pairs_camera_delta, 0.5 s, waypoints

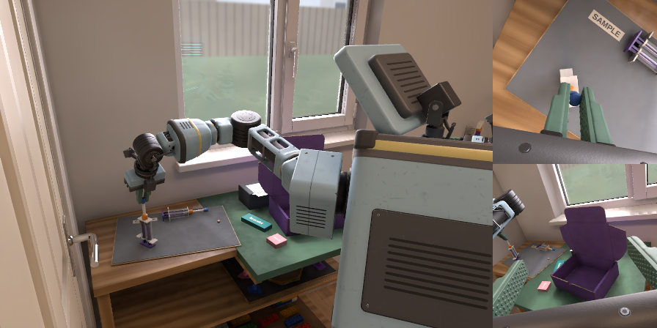R 576 -64 1040, -83 -14 54, 56 -25 79, 110. L -333 111 1093, -27 73 63, 78 -22 59, 13. Base. Camera 1484, 1 -93 -36

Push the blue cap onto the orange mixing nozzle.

R: position x=+0 y=+0 z=+0 | L: position x=-1 y=-7 z=-3 rotation rx=-0.1 ry=+0.2 rz=+0.2 grip=-13 | base forward=+0 left=+0 turn_left=+0.0
